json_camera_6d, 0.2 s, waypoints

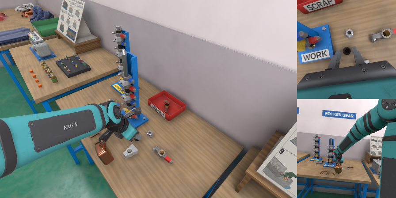R -56 153 731, 38 45 81, 64 50 -58, 38. Base. Camera 633, 0 -76 -65
{"arm": {"position": [-0.056, 0.153, 0.731], "rotation": [0.662, -0.743, 0.098, 0.644, 0.497, -0.582], "gripper": 0.038}, "base": [0.000, 0.000, 0.000]}

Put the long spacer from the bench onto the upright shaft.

{"arm": {"position": [-0.056, 0.170, 0.745], "rotation": [0.661, -0.744, 0.101, 0.648, 0.497, -0.576], "gripper": 0.038}, "base": [0.000, 0.000, 0.000]}
